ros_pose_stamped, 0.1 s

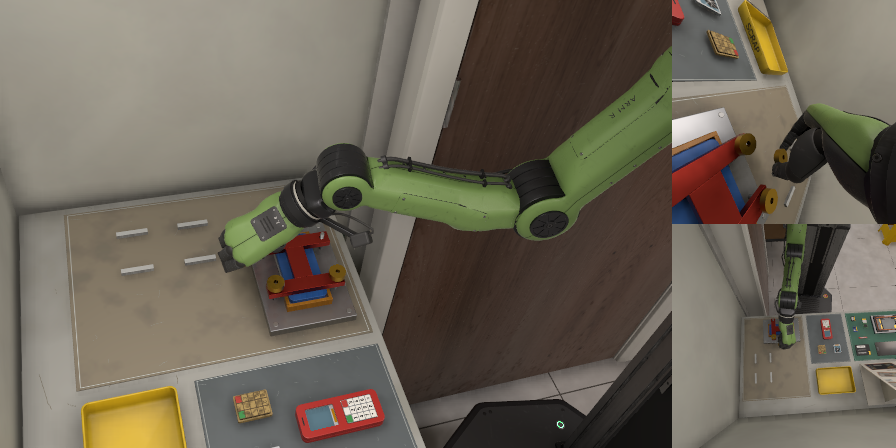R 654 -172 887, 26 -39 -88, 84 54 0, 11, tips 15 28 124, 16 63 126, 7 44 68, -10 40 60. Base. Camera 670 477 1706, -15 -65 -74, -99 10 11
pose: {position: {x: 0.6542, y: -0.1724, z: 0.8875}, orientation: {x: 0.465, y: 0.852, z: -0.114, w: 0.213}}
gripper: {position: 0.0108}
thumb: {thumb_x: 0.0148, thumb_y: 0.0279, thumb_z: 0.1243}
index: {index_x: 0.0156, index_y: 0.0631, index_z: 0.1256}
middle: {middle_x: 0.0066, middle_y: 0.0442, middle_z: 0.0678}
ring: {ring_x: -0.0099, ring_y: 0.0402, ring_z: 0.0596}
base: {forward: 0.0000, left: 0.0000, turn_left: 0.000}

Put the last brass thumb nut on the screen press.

pose: {position: {x: 0.6172, y: -0.1895, z: 0.9031}, orientation: {x: 0.479, y: 0.844, z: -0.118, w: 0.211}}
gripper: {position: 0.0000}
thumb: {thumb_x: 0.0158, thumb_y: 0.0368, thumb_z: 0.1218}
index: {index_x: 0.0166, index_y: 0.0545, index_z: 0.1231}
middle: {middle_x: 0.0066, middle_y: 0.0442, middle_z: 0.0648}
ring: {ring_x: -0.0099, ring_y: 0.0411, ring_z: 0.0585}
